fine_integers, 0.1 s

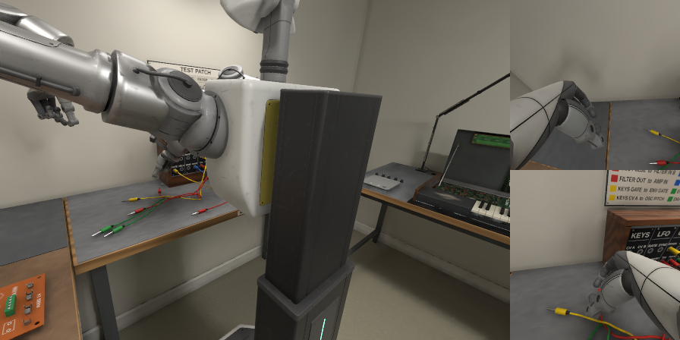R 586 124 108, 25 47 -85, 88 -48 0, 5, tips 17 35 122, 18 67 124, 7 47 80, -11 43 71. L 500 375 335, 12 -23 -97, -89 -47 0, 5, tips 17 -35 122, 18 -66 124, 7 -47 80, -11 -43 71. Base. Camera -348 405 451, 70 -63 -32, -65 -75 6
58578,12418,10800,-23838,-14166,-6846,527,1717,3549,12240,1826,6662,12362,712,4730,7984,-1071,4339,7139,49988,37504,33535,25571,-15446,3395,485,1716,-3535,12226,1836,-6626,12388,705,-4654,7993,-1052,-4310,7146,0,0,0

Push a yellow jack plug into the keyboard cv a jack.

58770,15027,7768,-22736,-15436,-6543,510,1754,3523,12251,1844,6590,12350,707,4742,8013,-1069,4339,7148,49970,37529,33522,25560,-15443,3401,470,1703,-3552,12225,1829,-6591,12383,699,-4667,7991,-1061,-4325,7117,13,-2,1
